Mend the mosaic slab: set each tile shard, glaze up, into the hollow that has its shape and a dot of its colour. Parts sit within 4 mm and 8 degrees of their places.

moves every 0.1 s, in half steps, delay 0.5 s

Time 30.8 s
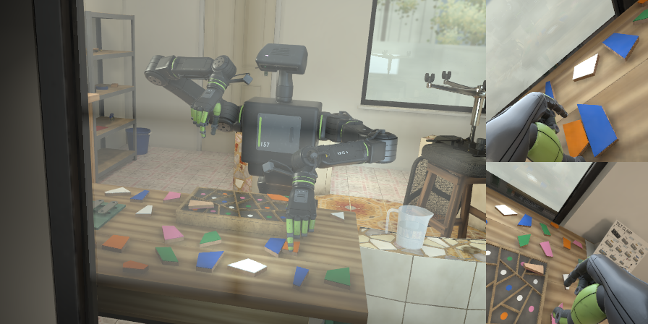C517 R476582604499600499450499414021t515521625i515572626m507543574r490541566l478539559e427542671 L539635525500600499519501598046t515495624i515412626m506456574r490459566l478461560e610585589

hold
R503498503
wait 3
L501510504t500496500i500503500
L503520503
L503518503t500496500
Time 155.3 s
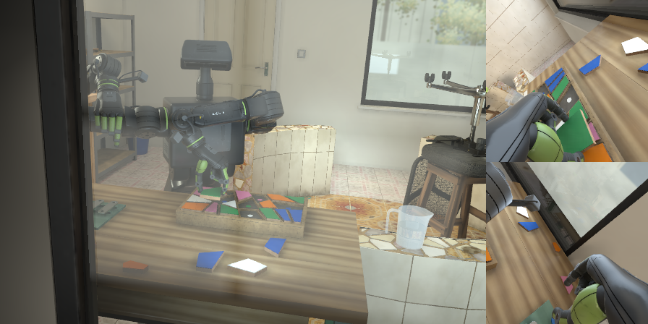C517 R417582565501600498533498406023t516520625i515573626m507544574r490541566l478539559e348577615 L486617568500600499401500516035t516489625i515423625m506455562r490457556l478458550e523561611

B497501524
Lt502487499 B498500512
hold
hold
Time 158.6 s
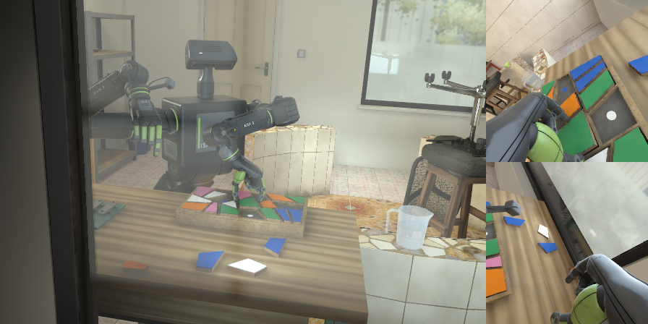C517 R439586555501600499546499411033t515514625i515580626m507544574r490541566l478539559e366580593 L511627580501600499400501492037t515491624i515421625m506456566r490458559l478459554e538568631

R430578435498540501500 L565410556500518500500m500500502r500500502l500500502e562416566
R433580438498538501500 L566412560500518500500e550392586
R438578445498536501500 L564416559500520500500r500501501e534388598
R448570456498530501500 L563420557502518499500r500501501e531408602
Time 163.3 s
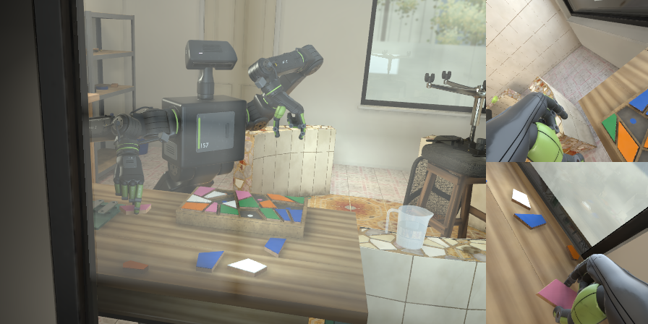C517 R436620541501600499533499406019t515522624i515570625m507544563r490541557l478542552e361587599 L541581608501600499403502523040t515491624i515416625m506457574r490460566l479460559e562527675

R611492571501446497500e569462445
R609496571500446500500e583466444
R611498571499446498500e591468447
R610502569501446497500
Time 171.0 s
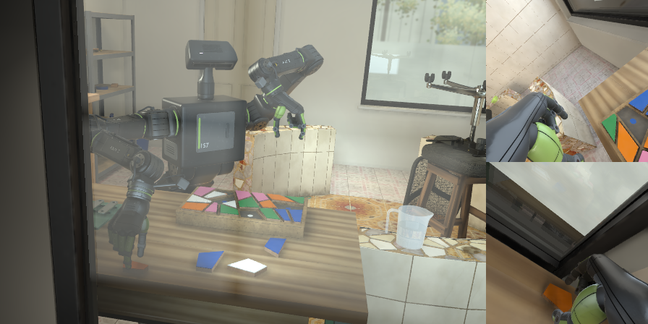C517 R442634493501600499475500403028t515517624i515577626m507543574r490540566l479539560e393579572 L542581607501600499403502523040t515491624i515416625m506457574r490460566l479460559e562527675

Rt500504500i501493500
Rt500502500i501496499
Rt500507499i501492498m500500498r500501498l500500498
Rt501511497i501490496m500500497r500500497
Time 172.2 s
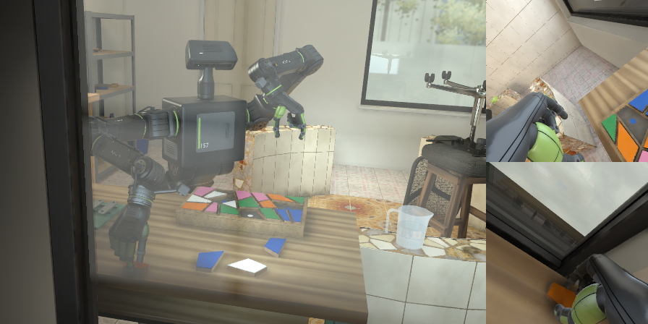C517 R442638493501600499475499403014t515525624i515565625m507544570r490540563l479539556e393581571 L542581607501600499403502523040t515491624i515416625m506457574r490460566l479460559e562527675

R572466597502418499500m500500497r500501498l500501498
R571470599502416499500
R568474602502414499500
R565476606502414499500m500501499r499501499l500501499e488498509
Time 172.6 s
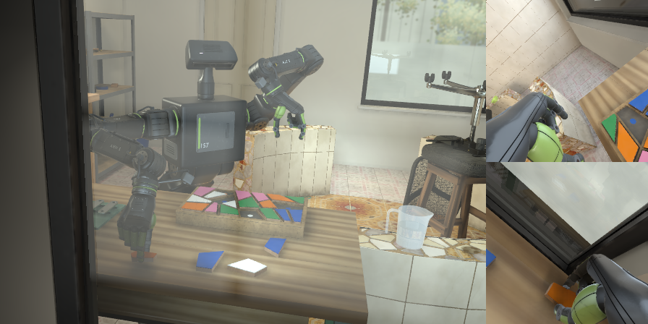C517 R448632499500600499495499400014t515525624i515565626m507544566r490540559l479540554e390579573 L542581607501600499403502523040t515491624i515416625m506457574r490460566l479460559e562527675

R560478605501414497500e497496503
R556480607501414497500e502496499
R553482610502414499500r500502499e512498491
R550484613502414499500e522498485
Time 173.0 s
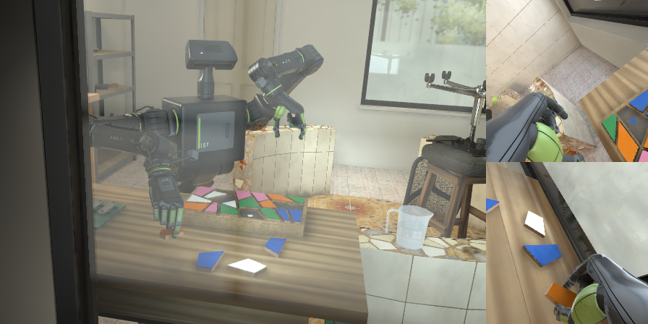C517 R462626520500600499553499415014t515525624i515565626m507544563r490541557l479541551e382579577 L542581607501600499403502523040t515491624i515416625m506457574r490460566l479460559e562527675

R548486612502414499500e528492483
R542490614502412499500
R539490618502412499500
R535492619502414499500
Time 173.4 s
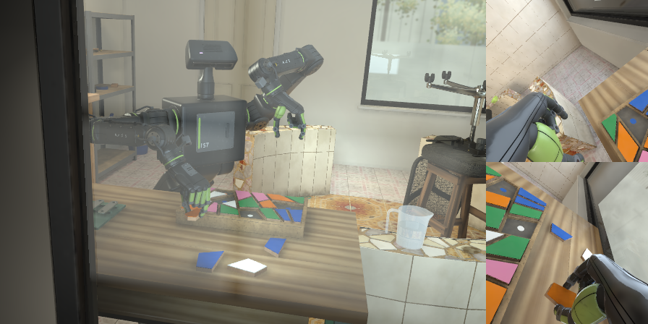C517 R474622542501600498593498463015t515525624i515565626m507545562r490541556l478542551e381578579 L542581607501600499403502523040t515491624i515416625m506457574r490460566l479460559e562527675

R531496619502414499500
R527502618502416499500e570492471
R523508614502420499500
R516514597500432500500
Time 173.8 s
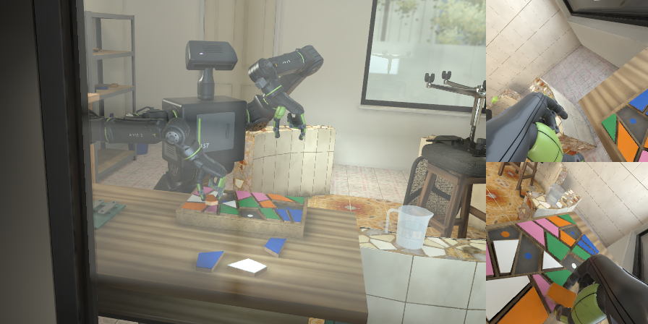C517 R484620566501600499597499525015t515525624i515565626m507545562r490543556l478542551e387577575 L542582607501600499403502523040t515491624i515416625m506457574r490460566l479460559e562528675

R511518577500448500500
R507520551500468500500
R502520527500484500500
R500512511502494499500
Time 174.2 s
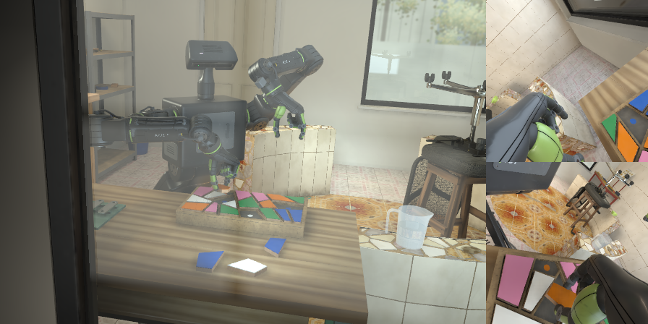C517 R490620591502600499563499577015t515525624i515565626m507545562r490543556l478542551e400576569 L542581607501600499403502523040t515491624i515416625m506457574r490460566l479460559e561527675

hold
hold
hold
R500504504499502503500t501509498i501490497
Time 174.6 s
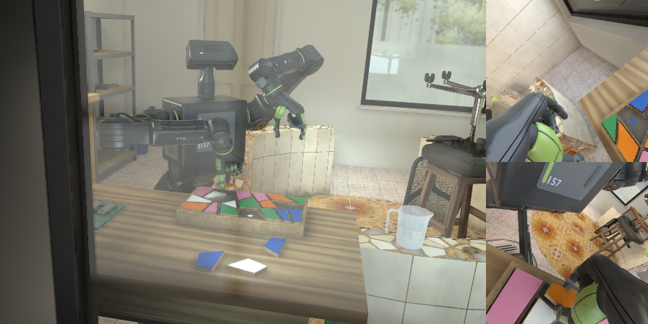C517 R492625605502600499534500594015t515525624i515565626m507545562r490543556l478542551e413578565 L542582608501600499403502523040t515491624i515416625m506457574r490460566l479460559e561527675

R500508504t501507499i501492498m500500501
R500506504t501506499i501494498m500500502r500500501l501499501
R499504503t501505499i501495499m500500503r500499503l501499502
Rt501505499i501496499m499499504r500499504l501499503
Rt500504499m499499504l500499503
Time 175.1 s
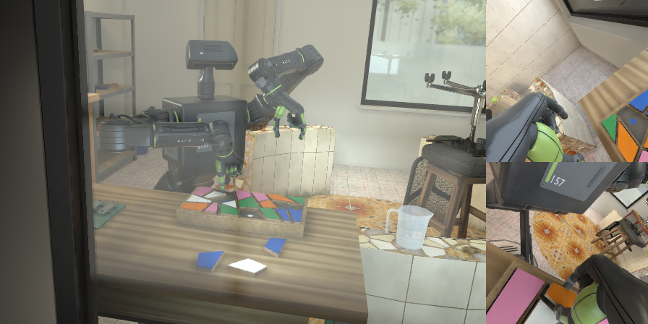C517 R492626606502600500533499595015t515525624i515565626m507545562r490543556l478542551e414579565 L542581607501600499403502523040t515491624i515416625m506457574r490460566l479460559e561527675

Ri500496499m500499504r500499503l500499503
Rt501503500m500500503
Rt501502500i500497500
Rt500501500i500499500m500500499r500500499l500500499
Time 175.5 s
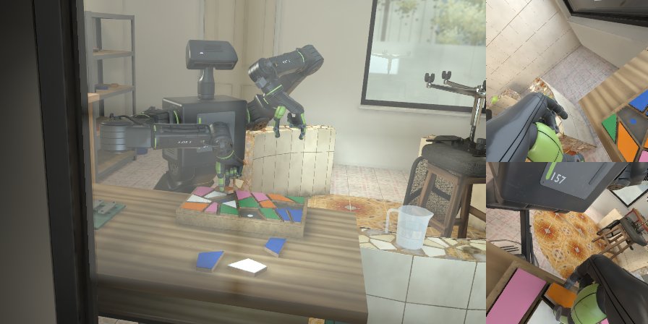C517 R492627606501600500533500594015t515524624i515565626m507544564r490543557l479541552e414579565 L542581607501600499403502523040t515491624i515416625m506457574r490460566l479460559e561527675

R501500502499500498500t500499500i501501500
Rt500497500i501503500r500501499
R499496503t500494500i501505500
R500484500t500481500i500518499m500500502r500500502l500500502
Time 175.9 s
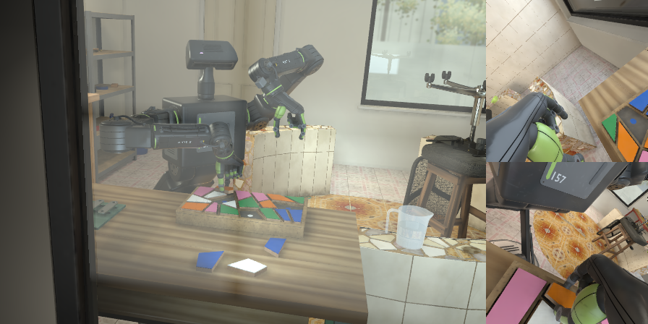C517 R492627606501600500533500594015t515524624i515566626m507543569r490541561l478540555e414579565 L542581607501600499403502523040t515491624i515416625m506457574r490460566l479460559e561527675

R502472493500506500500t500474499i500524499m500500504l501499502
R506468461500524500500t500482500m500500505l501499503e479482506
R512468425500542500500t500492500i500510500m500500504r500500502l501499503e465482509
R516476393500560500500l500500502e463492510
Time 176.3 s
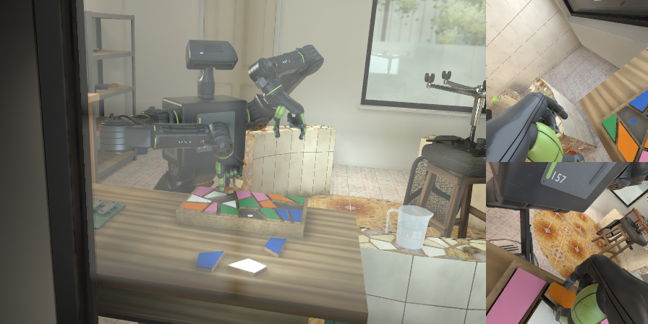C517 R492627606502600499533500594016t515524624i516568626m507543568r490541560l478540554e414579565 L542581608501600499403502523040t515491624i515416625m506457574r490460566l479460559e561527675

R521484376500570500500r500500502l500500502e465496509
R522492374500572500500r500500502e475494508
R521498378498568501500m500501501e489494504
R521502382498566501500r500499501e496498501
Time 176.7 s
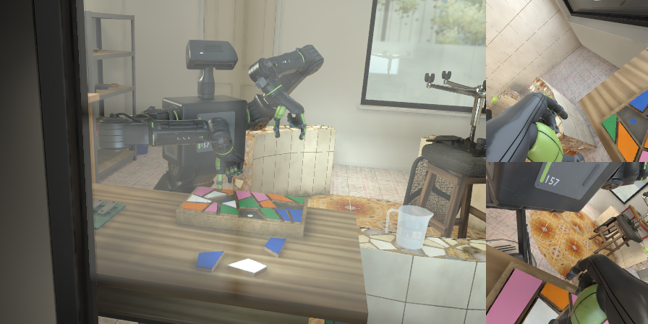C517 R492623602502600499540500592051t515501624i516590625m507543571r490541562l479539556e412577566 L542582607501600499403502523040t515491624i515416625m506457574r490460566l479460559e561527675

R519504383498566501500r500499501e508492499
R519506383498566501500
R521510382498566501500
R522514384498566501500
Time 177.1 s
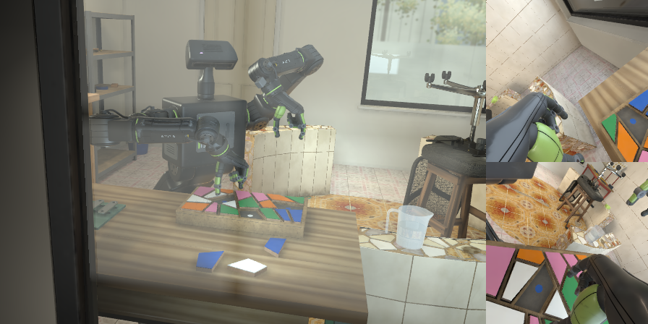C517 R496619577502600500578499562052t515500625i516593626m507543574r490541564l479539559e405575567 L541581607501600499403502523040t515491624i515416625m506457574r490460566l479460559e561527675

R520516385498566501500
R520518385498566501500e550490491
R521520387496566500500e561488491
R522522391496564500500e570496492
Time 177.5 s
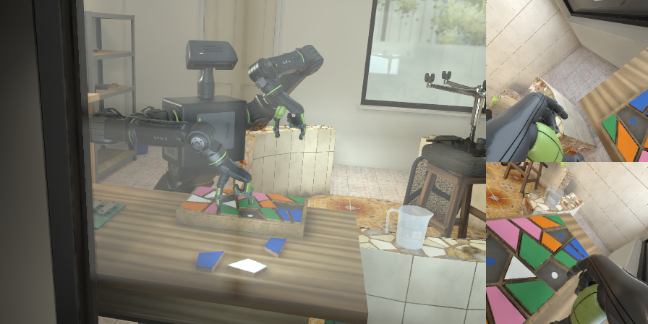C517 R501620551501600500598499518053t515500625i516593626m507544574r490540566l479539559e406574567 L542582607501600499403502523040t515491624i515416625m506457574r490460566l479460559e561527675

R520528398498558501500e578506496
R516530414498548501500
R513530435496538501500
R509526462496524500500
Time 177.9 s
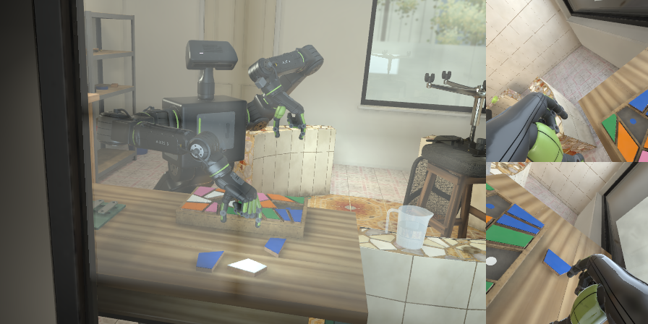C517 R505624526500600501595500470053t515500625i516593626m507544574r490540566l479539559e414573566 L542581607501600499403502523040t515491624i515416625m506457574r490460566l479460559e561527675

R507522484498512501500
R503512497
R503504501498502501500
hold
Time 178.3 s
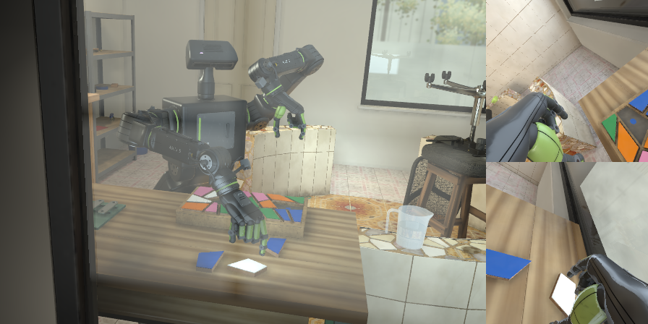C517 R508630503500600500574500433053t515500625i516593626m507544574r490540566l479539559e429574565 L542582607501600499403502523040t515491624i515416625m506457574r490460566l479460559e561527675

hold
hold
hold
R501496504
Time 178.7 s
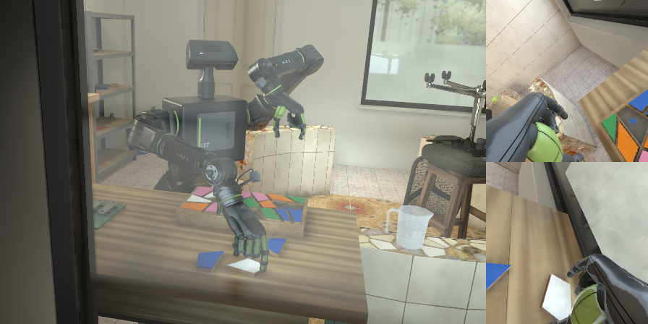C517 R510634498500600500566500425053t515500625i516593626m507544574r490540566l479539559e436577565 L542581607501600499403502523040t515491624i515416625m506457574r490460566l479460559e561527675

R502496506
hold
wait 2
R500508500t500504500i500496500
R499520498499498498500
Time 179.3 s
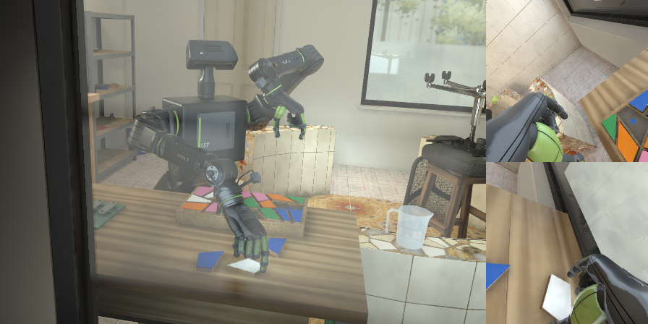C517 R510635497500600499566499424053t515500625i516593626m507544574r490540566l479539559e436577565 L542581607501600499403502523040t515491624i515416625m506457574r490460566l479460559e561527675

R500516500t500504500
Rt499504500i499496500
Rt499504500
Rt500504500i500496500
Rt500504500i500497500
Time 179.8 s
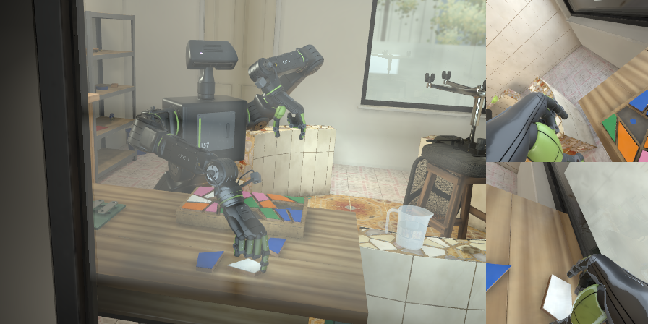C517 R510635498500600499566499424052t515501625i516592626m507544574r490540566l479539559e436577565 L542581607501600499403502523040t515491624i515416625m506457574r490460566l479460559e561527675

R499498503i500496500
Rt500503500i500496500
Rt500499500i500501500
Rt500503500i500497500m500500499
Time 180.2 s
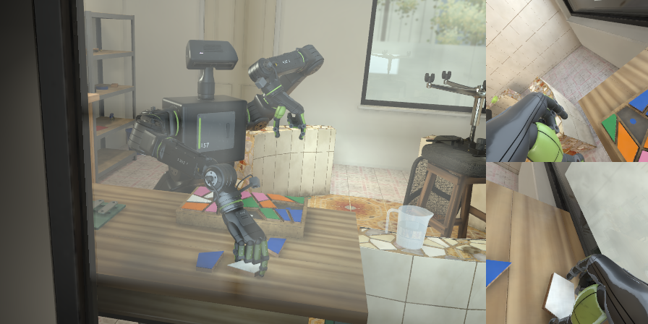C517 R510638497501600499566498425044t515506625i515587626m507544574r490540566l479539559e436579564 L542581607501600499403502523040t515491624i515416625m506457574r490460566l479460559e561527675

R500494504t501508500i501492500m500500497r500500497l500501498
R501480513500492500500t501511499i501489499l501500497
R500464523500478500500m500500497l501501497
R501452547500454500500t500512499i500488499m500500497r500500497l501501497
R503448569502432499500m500500497
R503452585502418499500m500500497r500500497l500500498e468502500
R504460588500410500500t501512499m500500497r500500497l500500498e485506499
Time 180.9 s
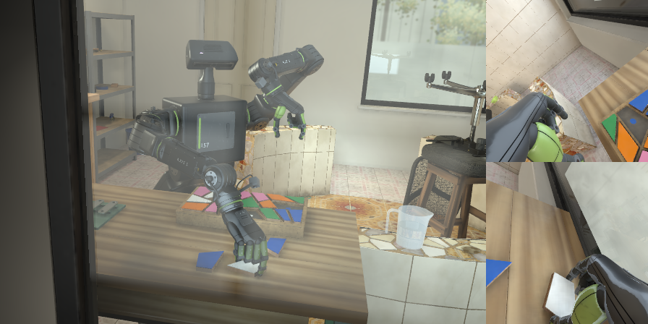C517 R510638497501600499566498425039t515509625i515583626m507544573r490540565l479539559e435579564 L542581607501600499403502523040t515491624i515416625m506457574r490460566l479460559e561527675

R505464590500408500500e498508501
R506470592502408499500m500500497r500501497l500501498e516512498
R504476593502406499500e526506501
R504480593502408499500m500500497l500501498
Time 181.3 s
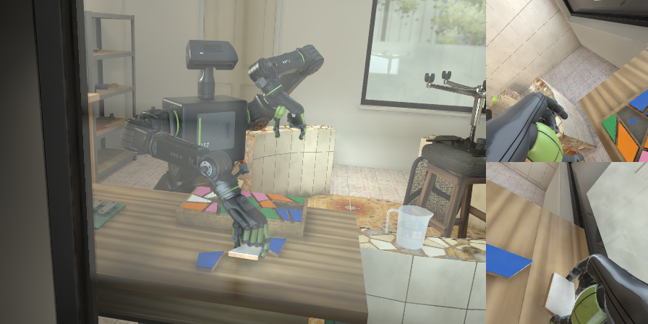C517 R510629506501600499586499449038t515510624i515582625m507544569r490540561l479540555e429578564 L542581607501600499403502523040t515491624i515416625m506457574r490460566l479460559e561527675

R504482593503408501500t500512499i502488499r499501499
R504486593501408502500
R503494591500408500500e552498506
R504502587500412500500m500501499r500501499l500501500
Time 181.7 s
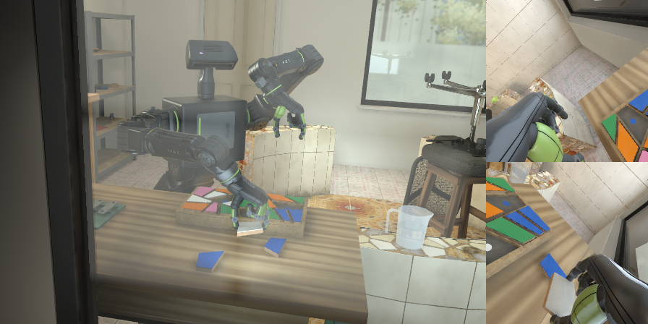C517 R510623522501600498600499504038t515510624i514583625m507544567r491540559l479540553e427579564 L542581607501600499403502523040t515491624i515416625m506457574r490460566l479460559e561527675

R502510577501424502500
R501518564501438502500
R501524542501460502500
R500524523501480502500
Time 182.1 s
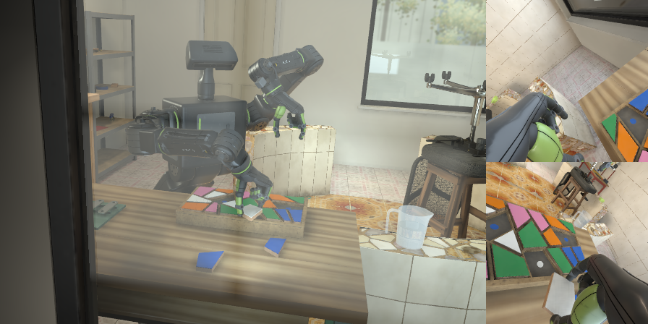C517 R511619544502600499569500572038t515510624i515583626m507544564r490542557l478541551e435580564 L542581607501600499403502523040t515491624i515416625m506457574r490460566l479460559e561527675

R499516509502492499500
hold
R499496503500500500500
hold
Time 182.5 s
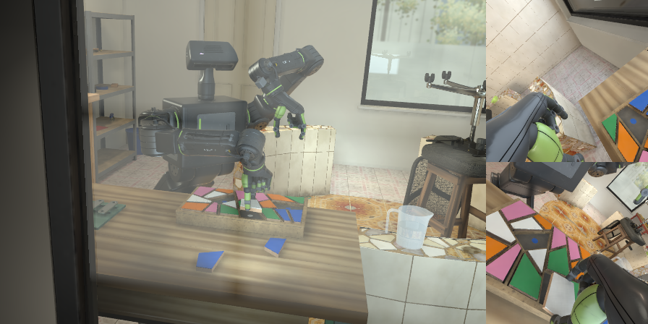C517 R511622559502600499520500598038t515510624i516582626m507545563r490542556l478542551e443581566 L542581608501600499403502523040t515491624i515416625m506457574r490460566l479460559e561528675

R501498502t501510499i500490499r500501500
R501502502498502501500t501508500i500492500
R501504504t501506500i500494500m500500501r500500501l500499501
R500504504498502501500t501505500i500496500m500499502r500499502
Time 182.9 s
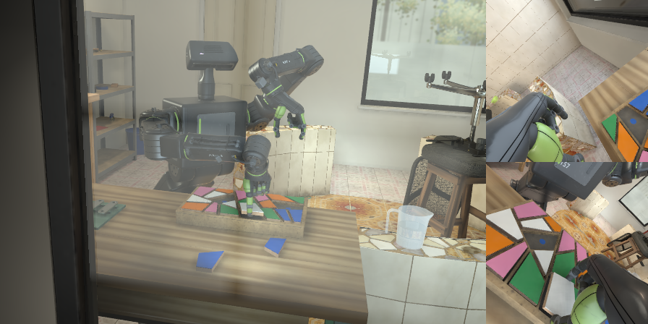C517 R512626562502600500510500600038t515510624i516582626m507545563r490543556l478542551e445583566 L542581607501600499403502523040t515491624i515416625m506457574r490460566l479460559e561528675

R500502504t500504500m500499504r500499503l501499502
R499500503t500503500i500497500m500499504r500499503l501499503
Rm500500504r500499503
Rt500503500m500500503l500499503
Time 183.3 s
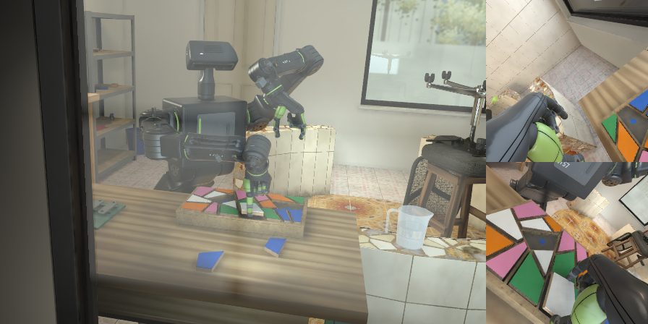C517 R512626562502600500510500599039t515510624i515583625m507545563r490543556l478542551e445583566 L542581608501600499403502523040t515491624i515416625m506457574r490460566l479460559e561528675

Ri500497500m500500503r500499502
Rt500502500i500498500
Rr500500502l501500501
R499498503m500500501
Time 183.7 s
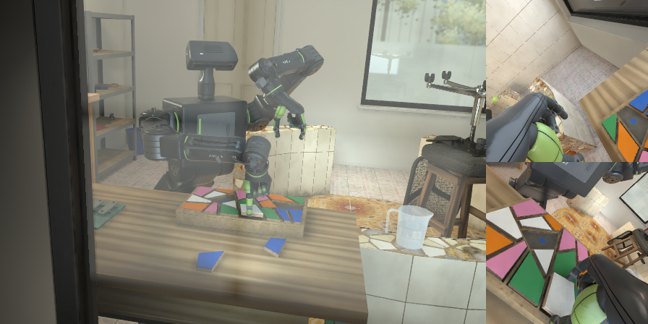C517 R512627562501600499511501599039t515509624i515583626m507544566r490542559l479541553e444583566 L542581607501600499403502523040t515491624i515416625m506457574r490460566l479460559e561528675

Rl501500501
R498498501
Rt499502500m500500501
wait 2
R501498504502498499500
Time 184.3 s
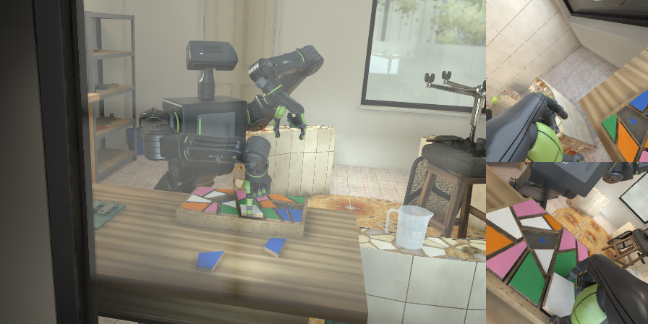C517 R512627562501600499511501599039t515509624i515583626m507544570r490541563l479540557e444583566 L542581607501600499403502523040t515491624i515416625m506457574r490460566l479460559e561528675

hold
R501498504499498498500
hold
hold
